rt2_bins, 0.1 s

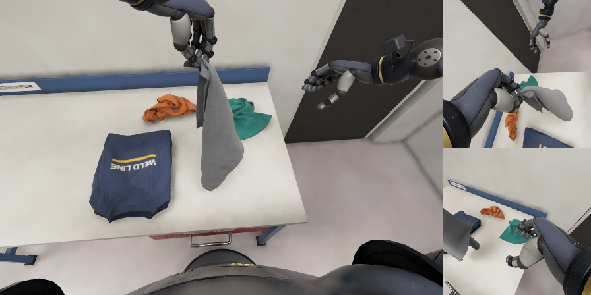R 507 -298 1199, -10 55 -83, 98 18 0, 60, tips 15 10 124, 21 84 125, 4 84 125, -13 85 122, -28 87 109. L 473 3 1350, 4 -4 -100, -60 80 -5, 1, tips 19 -42 122, 21 -60 126, 4 -56 124, -12 -53 122, -27 -55 110. Base. Head -6 57. Camera 120 -7 1586, 54 -5 -84, -10 -100 0

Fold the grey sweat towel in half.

0 128 128 128 128 128 128 96 128 128 128 128 128 128 128 128 128 128 128 128 128 128 128 128 128 128 128 128 128 255 128 128 128 128 128 128 128 128 128 128 128 128 128 128 128 128 128 128 128 128
